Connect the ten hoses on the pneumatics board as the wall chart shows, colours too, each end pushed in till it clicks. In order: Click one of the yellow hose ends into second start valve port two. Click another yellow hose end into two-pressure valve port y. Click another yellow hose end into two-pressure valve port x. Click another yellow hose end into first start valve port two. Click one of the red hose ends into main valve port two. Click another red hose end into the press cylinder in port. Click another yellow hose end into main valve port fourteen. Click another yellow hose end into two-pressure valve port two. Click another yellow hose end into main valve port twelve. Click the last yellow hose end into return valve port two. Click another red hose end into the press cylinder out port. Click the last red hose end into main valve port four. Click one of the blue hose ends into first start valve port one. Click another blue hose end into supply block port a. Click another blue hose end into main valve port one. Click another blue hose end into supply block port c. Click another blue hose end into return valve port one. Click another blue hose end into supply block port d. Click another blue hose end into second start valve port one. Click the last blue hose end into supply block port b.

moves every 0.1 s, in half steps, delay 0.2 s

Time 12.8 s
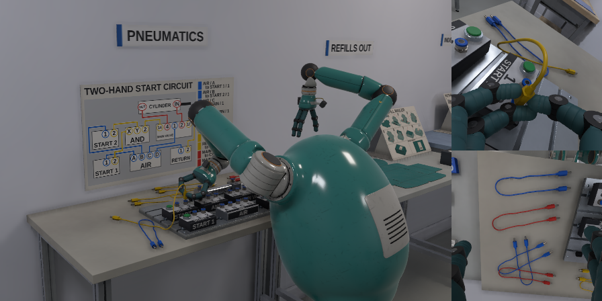C514 R586598732500600500434501425126t500425646i512574647m488574647e655561715 L469644657438549439422462549000t500509629i512487632m488504628e484568639

L500506500
L498510499
L498514499
L500520500
L500524500
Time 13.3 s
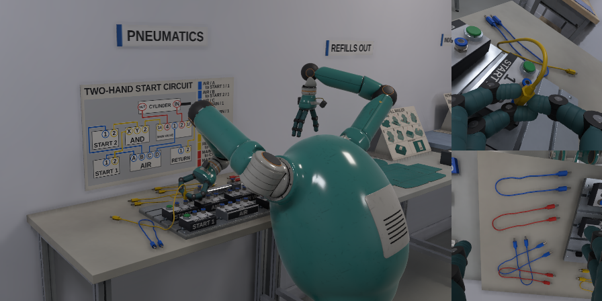C514 R586598732500600500434501425126t500425646i512574647m488574647e655561715 L468644657438549439422461549000t500509629i512487632m488505628e484569639

L499526502
hold
hold
hold
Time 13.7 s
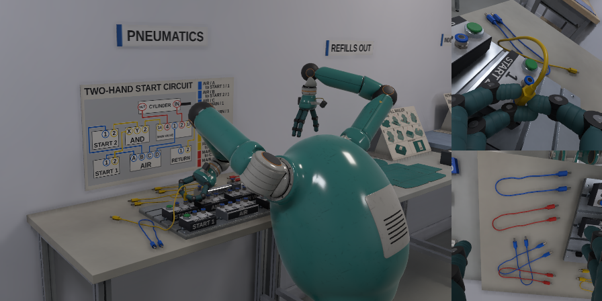C514 R586598732500600500434500425126t500425646i512574647m488574647e655561715 L469646657438548438422461549000t500509629i512487631m488505628e484570640

L499508502
L499498502
L500496500
hold
Lt500483487i500519489
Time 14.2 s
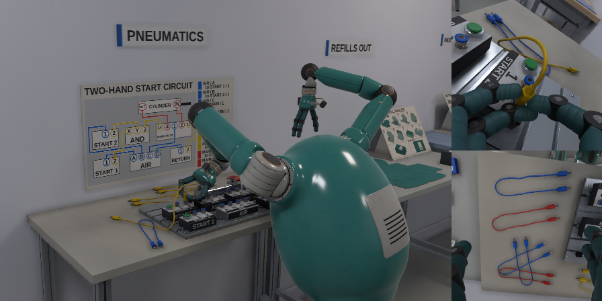C514 R586598732500600500434501425126t500425646i512574647m488574647e655561715 L469646657438549439421462549000t500509629i512487631m488505628e484570639

Li500520489
Lt500486490i500516492m500507494
Lt500495497i500506498m500503498
L499498502t500501500i500499500m500499500
L500496503t500502500i500498500m500498500
L502494504t500504500i500497500m500497500
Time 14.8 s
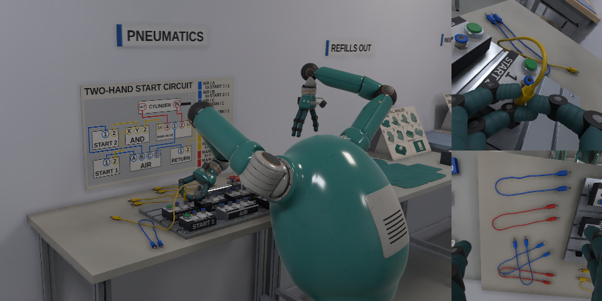C514 R586598732500600500434501425126t500425646i512574647m488574647e655561715 L469645657438549439421462549000t500509630i512487632m488505628e484569639

L508492506t500504500i500497500m500496500
L514488512t500509500i500491499m500486500
L526478525i500494499m500482502e530488515
L536466538i500499499m500484502e551478523
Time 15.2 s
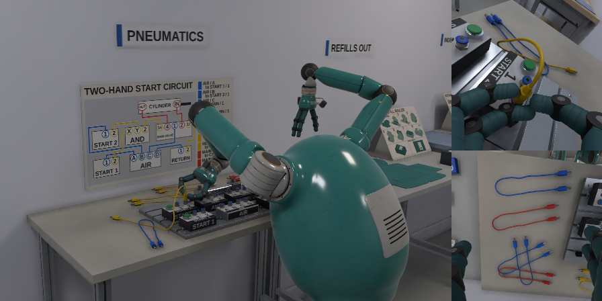C514 R586598732500600500434501425126t500425646i512574647m488574647e655561715 L469644658438549439422462549003t500513630i512484632m488501629e485569639

L542462544i500503500e554480523
L540460539500502497500i500503500
L522446524492510488500i500502499m500498500
L502430507484522479500
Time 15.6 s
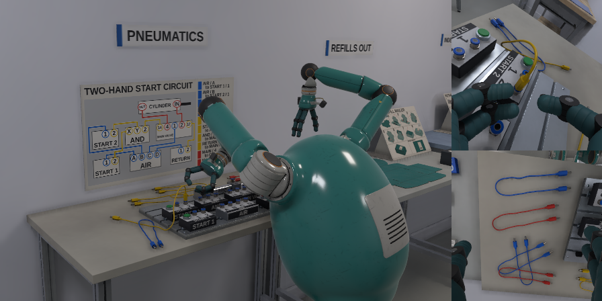C514 R586598732501600500434501425126t500425646i512574647m488574647e655561715 L476637665438549439422462549021t500520630i512480631m488484630e493565643

L488430495478530471500e497448466
L482438493473536464500e500446463
L478444492469540463500e488456458
L469444490469542463500e474466454
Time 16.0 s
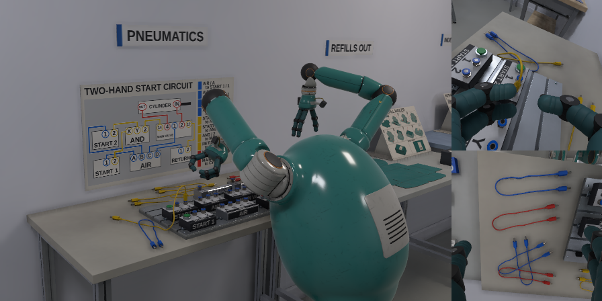C514 R586598732500600500434501425126t500425646i512574647m488574647e655561715 L478624668437552442425478563021t500520630i512481630m488482631e495558640

L464448487469544463500
L458452485467544464500
L453458484468544467500
L451462484468546470500
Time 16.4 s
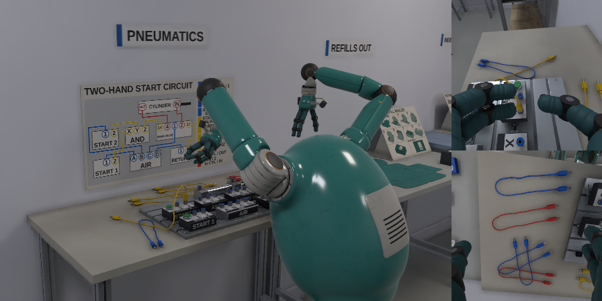C514 R586598732500600500434500425126t500425646i512574647m488574647e655561715 L472612666435557450447514584021t500520630i512482630m488482631e490549630

L447470481468548470500
L444476479466548469500
L442482479467548471500
L439488479465548473500
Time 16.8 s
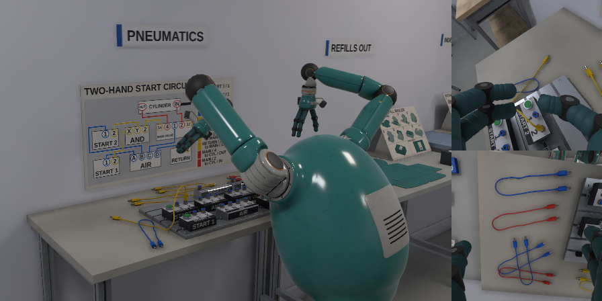C514 R586598732500600500434500425126t500425646i512574647m488574647e655561715 L463605663433561457480541589021t500520630i512482630m488482631e482546618

L439494479467550474500e472500450
L439498479465550476500
L440504478467550477500
L440512478466550479500e462524449
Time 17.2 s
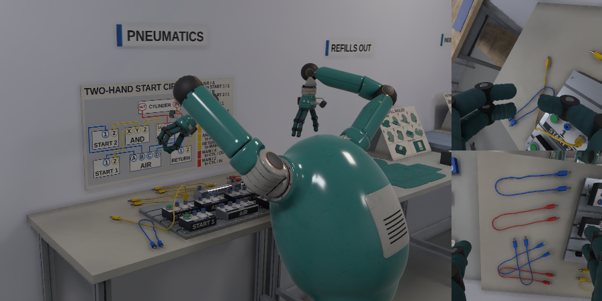C514 R586598732500600500434500425126t500425646i512574647m488574647e655561715 L448601658433566466526564572021t500520630i512482630m488482631e475546607

L439518479466552479500e466524450
L442522479466554481500
L446526480467554483500
L447532481466554484500
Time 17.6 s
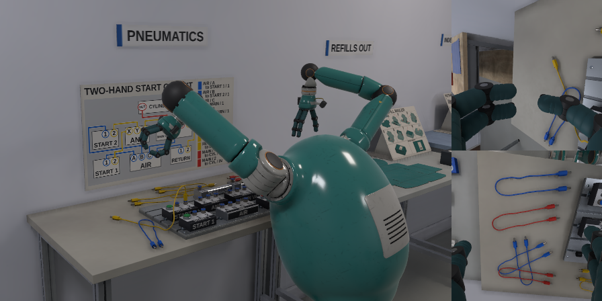C514 R586598732500600500434500425126t500425646i512574647m488574647e655561715 L435604654432569474558572539021t500520630i512482630m488482631e467550596

L450538481465554486500
L453542484465554486500
L458546485466554487500
L460548485467554490500e486518467
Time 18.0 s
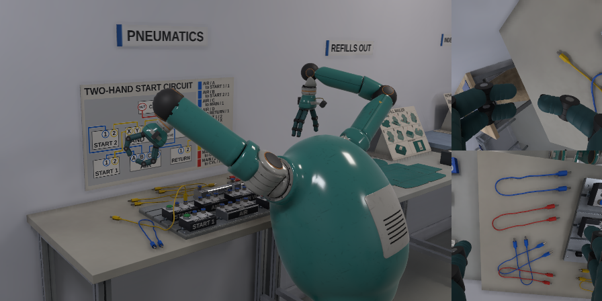C514 R586598732500600500434500425126t500425646i512574647m488574647e655561715 L423610650432571484573568493021t500520630i512482630m488482631e462554587

L465554486468556491500e488518471
L469554490468556491500
L472560489467556493500
L477560491467556496500
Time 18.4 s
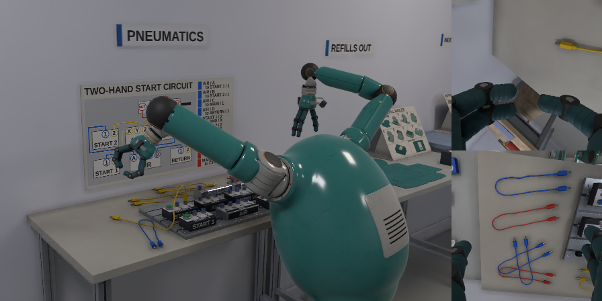C514 R586598732500600500434500425126t500425646i512574647m488574647e655561715 L415621648433574493566555449021t500520630i512482630m488482631e459559580

L484560491469554497500
L487558494470552498500
L488558495474548499500
L493558496479540500500
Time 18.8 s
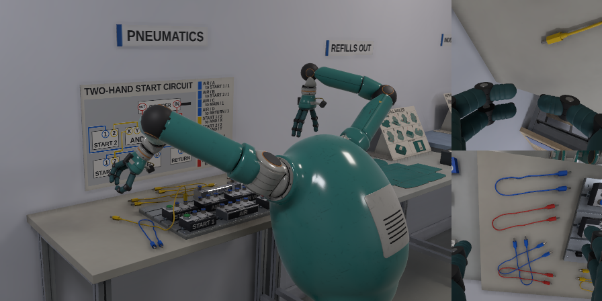C514 R586598732500600500434500425126t500425646i512574647m488574647e655561715 L410634646434575501539535415021t500520630i512482630m488482631e456564575

L495556496484526500500e494514508
L497550497493514499500e495510512
L500530500497506500500e496508507
hold
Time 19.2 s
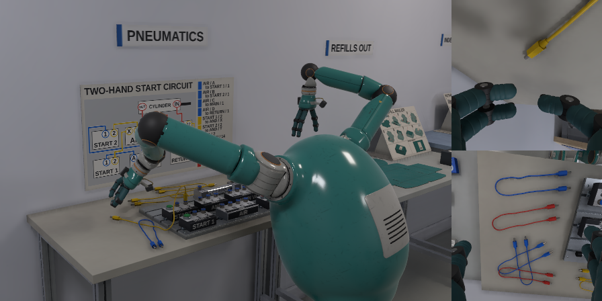C514 R586598732500600500434501425126t500425646i512574647m488574647e655561715 L408645645435576507513521403021t500520630i512482630m488482631e455568575

L500500500
hold
hold
hold
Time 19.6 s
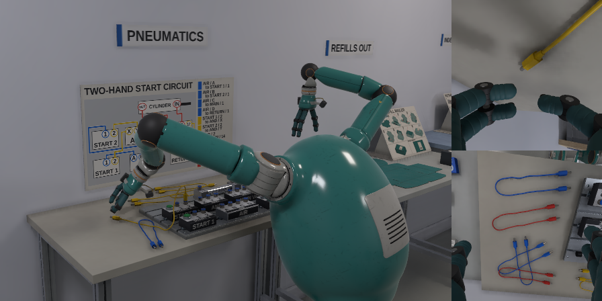C514 R586598732500600500434501425126t500425646i512574647m488574647e655561715 L407650645436576508509518402021t500520630i512482630m488482631e454569576

L504524501
L510548501500502500500e486536504
L508548499
L503534500
L502522501
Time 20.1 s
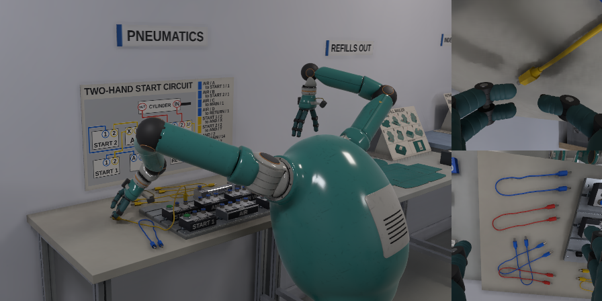C514 R586598732500600500434501425126t500425646i512574647m488574647e655561715 L409657646436576509509518402021t500520630i512482630m488482631e453573577

L500516500
hold
L500504500i500500501
hold
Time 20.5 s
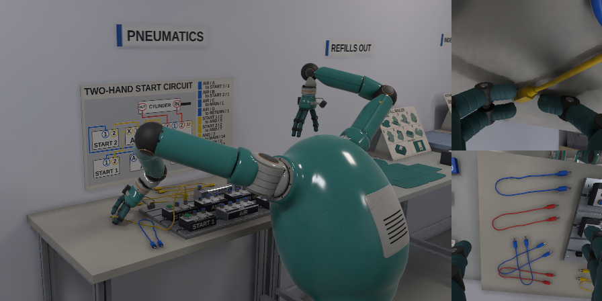C514 R586598732500600500434501425126t500425646i512574647m488574647e655561715 L409661646436576509508519402021t500520630i512482630m488482631e452576578

Lt500499500
Lt500495500i500503501m500504500
Li500504501m500505500
Lt500496500i500504501m500505500
Lt500497500i500505500m500505500
Lt500497500i500505500m500505500
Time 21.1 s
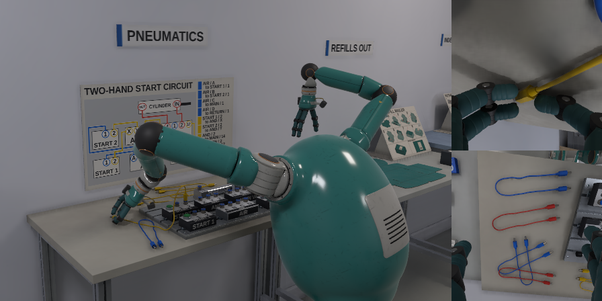C514 R586598732500600500434500425126t500425646i512574647m488574647e655561715 L409661646436576509508519402014t500516629i512484630m488485631e452576578

Lt500497500i500505500m500505500
Lt500496500i500505500m500505500
Lt500499500i500500501m500505500
Lt500498498i500503499m500502499
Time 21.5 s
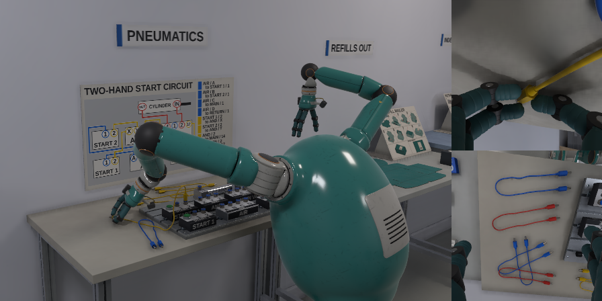C514 R586598732500600500434500425126t500425646i512574647m488574647e655561715 L409661646436576509508519402007t500513630i512487630m488491631e452576578

Lt500491493i500509495m500506495
Lt500485489i500515492m500511492
Lt500484488i500517491m500511493
Lt500484488i500519490m500507497
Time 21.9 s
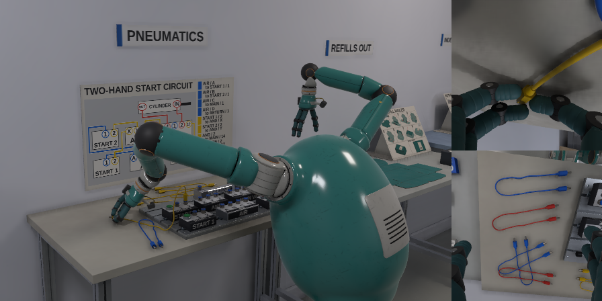C514 R586598732500600500434500425126t500425646i512574647m488574647e655561715 L409661646436576509508519402002t500510628i512486630m488497628e452576578

Lt500484489m500508496
hold
Lt500484489i500520489m500508495
hold
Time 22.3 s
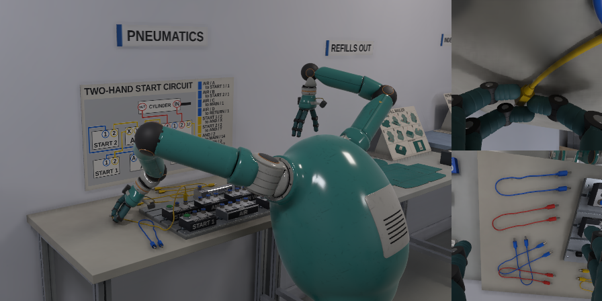C514 R586598732500600500434500425126t500425646i512574647m488574647e655561715 L409661646436576509508519402000t500509628i512486630m488501626e452576578

L500504497
L500500497t500483488i500521488m500508494
L500492497
L498480499
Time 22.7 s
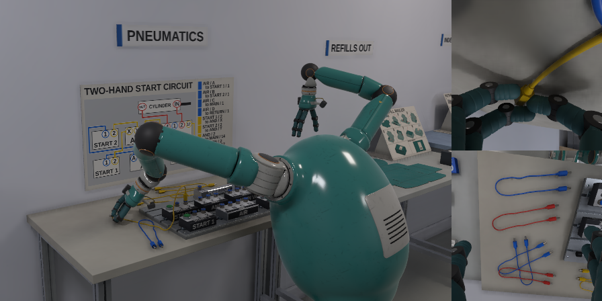C514 R586598732500600500434500425126t500425646i512574647m488574647e655561715 L409661646436576509508519402000t500508628i512486631m488502627e452576577

L499468502t500486490i500520489m500506495
L500458500t500490493i500517491m500503497
L502448501503498500500t500493496i500515493m500501499
L503430503513486500500
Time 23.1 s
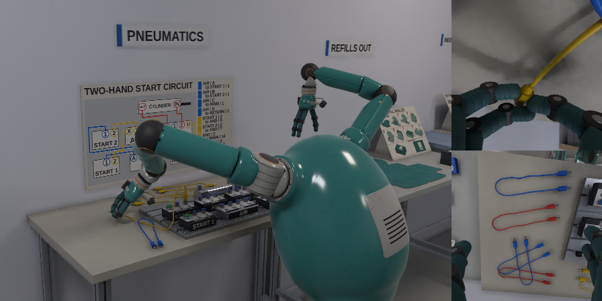C514 R586598732500600500434501425126t500425646i512574647m488574647e655561715 L409656646436576509508518402000t500508629i512486631m488502627e452574576

L506418502524474500500i500514493m500501499
L510420503533466499500e514474478
L513424503537460500500
L520426507541456501500
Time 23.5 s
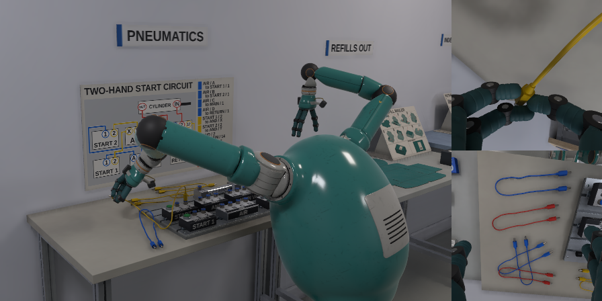C514 R586598732500600500434501425126t500425646i512574647m488574647e655561715 L410640646435575510521531407000t500509630i512487631m488501628e454570571

L526426509544454501500
L531430510545454499500
L536432513545456499500t500491495i500515492m500502498
L542438515545456499500t500492495i500514492
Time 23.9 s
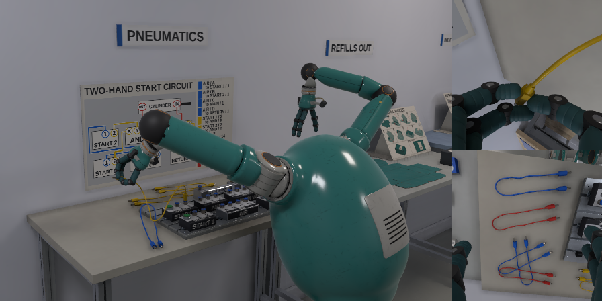C514 R586598732500600500434501425126t500425646i512574647m488574647e655561715 L415624647432572512548556433000t500509630i512487631m488501628e457566568

L550442519547456498500e511474509
L557448520547458498500
L561452521547458498500
L566462522548458496500
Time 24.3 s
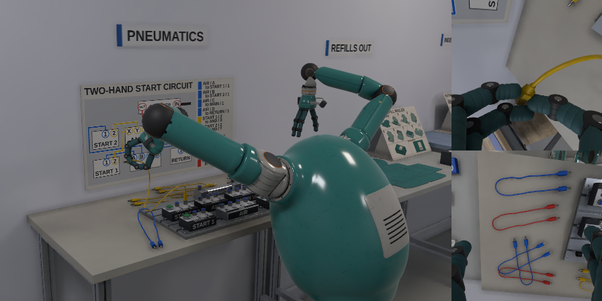C514 R586598732500600500434501425126t500425646i512574647m488574647e655561715 L424611650429569514564572474000t500509630i512487631m488501628e459562568

L567468523548460496500
L571476524549460497500
L573484525551460496500i500515492e515474541
L573492525549460495500t500490494i500516491m500504497
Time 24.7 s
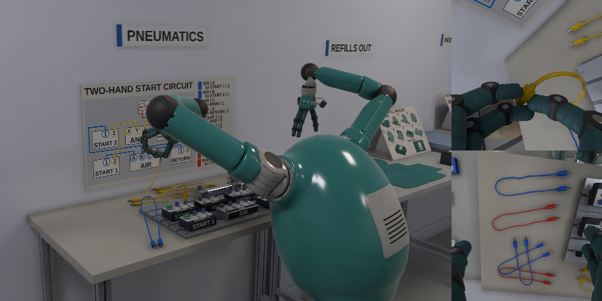C514 R586598732501600500434501425126t500425646i512574647m488574647e655561715 L439602655426565516567571521000t500509630i512487631m488501628e461557573

L574500524549460495500t500488492i500518490m500505496
L576508525551462496500t500490494i500516491m500504497
L573518525552462494500t500488492i500518489m500505496
L570526523552462494500t500486490i500519488m500507495
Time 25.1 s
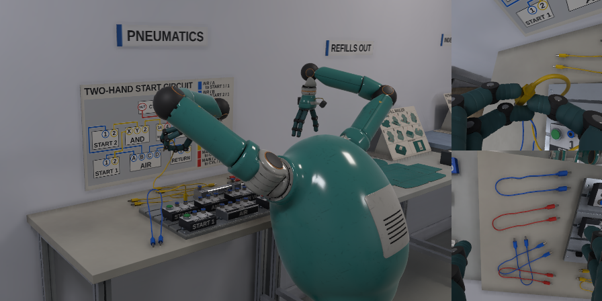C514 R586598732501600500434501425126t500425646i512574647m488574647e655561715 L455601660423561518557553563000t500509630i512487631m488501628e464552584

L567534520552462494500t500484489i500520487m500508494e521496573
L561544521552464494500t500483487i500522485m500509492e520504575
L557552520553466493500e519514577
L547558516552468492500t500482487i500523485m500510492e526512572
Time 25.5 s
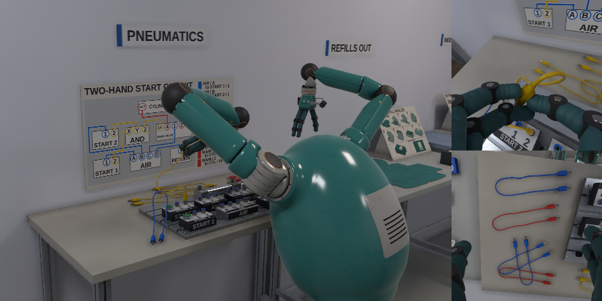C514 R586598732501600500434501425126t500425646i512574647m488574647e655561715 L470607665420557520537520591000t500509630i512487631m488501628e468551599

L538562511551468493500e529508567
L529564509545472494500e526516562
L522564508539476494500e529514556
L513562503525484495500e521518547
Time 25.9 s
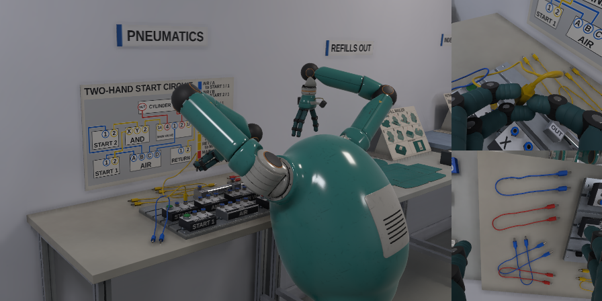C514 R586598732500600500434501425126t500425646i512574647m488574647e655561715 L480620668418554522515483597000t500509630i512487631m488502628e473553615

L507552501513492498500t500484489i500522486m500508493e510522535
L503532500e500520518
Lt500488493i500519489m500505496
L500500500t500491496i500516491m500502498
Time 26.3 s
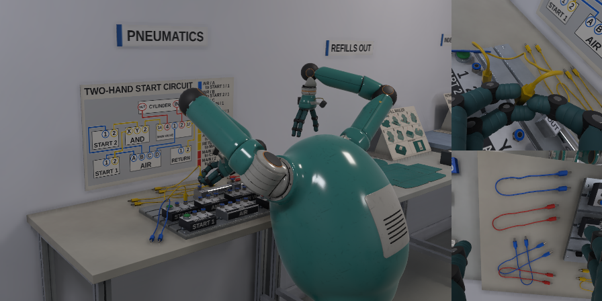C514 R586598732501600500434501425126t500425646i512574647m488574647e655561715 L482632669418552522504467594000t500509630i512487632m488502628e478557625

Lt500492496
hold
hold
L502500501502500501500
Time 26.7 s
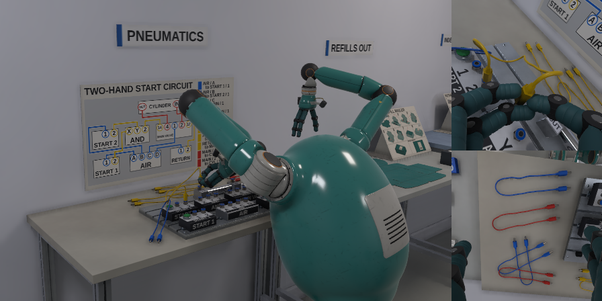C514 R586598732500600500434501425126t500425646i512574647m488574647e655561715 L482633669418553522504467594000t500509630i512487632m488502629e477558626

L511504509505498504500e524494521
L523510517508498506500e547488537
L529514522508498506500e547500543
L526520519506498505500e534514540
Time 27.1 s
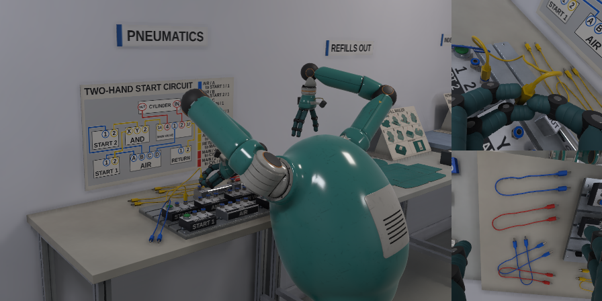C514 R586598732501600500434501425126t500425646i512574647m488574647e655561715 L484634670417550523504465594000t500509630i512487632m488502629e479558628

L518522513e527512531
L510522506e523508522
L505522504e518504516
L502520501e517502511
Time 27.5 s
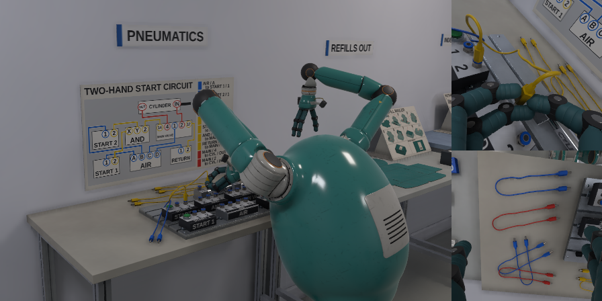C514 R586598732500600500434501425126t500425646i512574647m488574647e655561715 L488637673415547524504462592000t500509630i512487632m488502629e488559636

L500514500e509504508
L500512500e503506505
L500512500
L500512500
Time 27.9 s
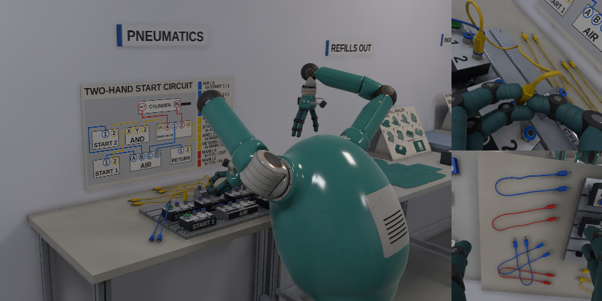C514 R586598732500600500434501425126t500425646i512574647m488574647e655561715 L489641674415547524505462592000t500509630i512487632m488502629e491560639

L500512500
L500516500t500491494i500517489m500503496
Lt500489493i500519488m500505496
Lt500487492i500520487m500506495
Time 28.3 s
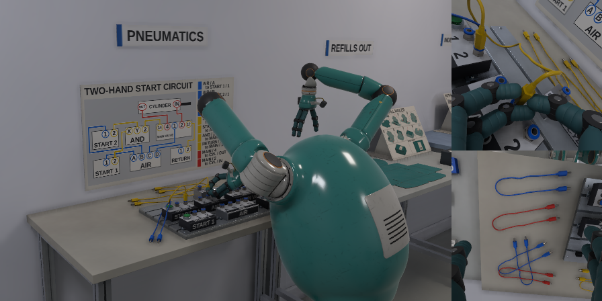C514 R586598732500600500434501425126t500425646i512574647m488574647e655561715 L489644674415547524504461592000t500509630i512487632m488502629e491562640

Lt500485490i500521485m500508493
Lt500483488i500523484m500509492
Lt500486491i500518488m500507494
L499502502t500495497i500507497m500502498
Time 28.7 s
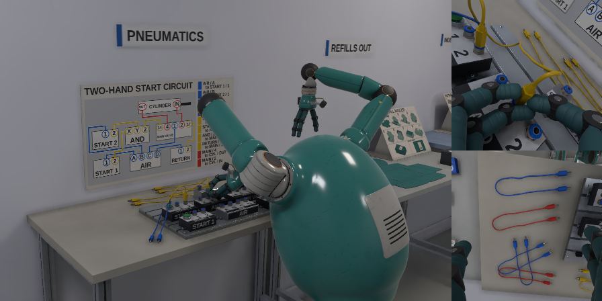C514 R586598732500600500434501425126t500425646i512574647m488574647e655561715 L489644674415547524504462592000t500509630i512487631m488502629e491562640

L499500502t500501500i500499500m500499500
L497498500500500497500t500503500i500498500m500497500
L496498499498500496500t500504500i500497500m500496500
L494496500497500495500t500505500i500496500m500495500
L494496500497500495500t500510501i500491500m500484502
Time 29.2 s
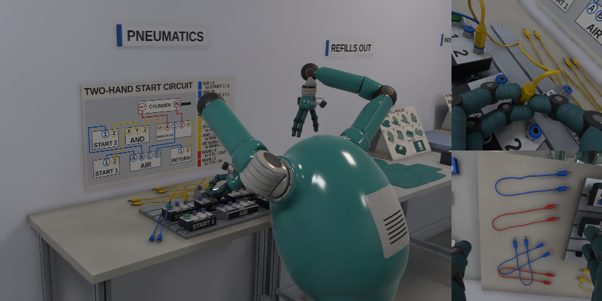C514 R586598732500600500434500425126t500425646i512574647m488574647e655561715 L489644674415548523504462592000t500510630i512486632m488501629e491562640

Lt500507499i500493499m500480502
L496500499498498499500t500503499i500496499m500478503
Li500500499m500478505
Lm500479507
